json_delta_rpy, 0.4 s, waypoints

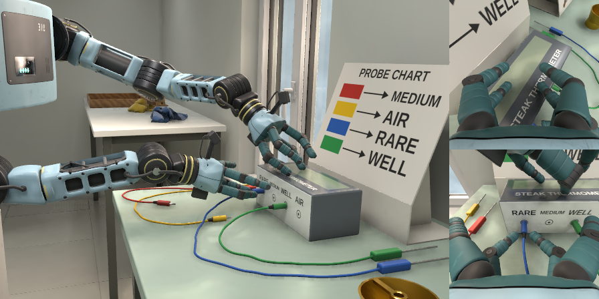R 602 -21 59, 87 41 -28, 43 -90 0, 112, tips 19 -92 115, 19 92 115, -19 17 130, -19 -17 130. L 701 -40 117, 67 -42 -62, -53 -85 0, 46, tips 19 31 131, 19 -31 131, -19 -30 131, -19 31 131. Base. Camera 625 -939 326, -9 98 -20, 100 9 1

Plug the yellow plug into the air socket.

{"right": {"position": {"x": -9.2, "y": -8.0, "z": 13.3}, "rotation": {"roll": 0.0, "pitch": 0.1, "yaw": 0.0}, "index": {"index_x": 0.0, "index_y": -0.2, "index_z": 0.1}, "middle": {"middle_x": 0.0, "middle_y": 0.0, "middle_z": -0.1}, "ring": {"ring_x": 0.0, "ring_y": 0.1, "ring_z": 1.0}}, "left": {"position": {"x": 1.6, "y": 2.1, "z": -10.1}, "rotation": {"roll": 0.4, "pitch": 0.4, "yaw": 0.2}, "grip": 0.42, "thumb": {"thumb_x": 0.0, "thumb_y": 0.2, "thumb_z": 0.1}, "index": {"index_x": 0.0, "index_y": -0.4, "index_z": 0.0}, "middle": {"middle_x": 0.0, "middle_y": -15.1, "middle_z": 1.0}, "ring": {"ring_x": 0.0, "ring_y": 6.2, "ring_z": 1.2}}}
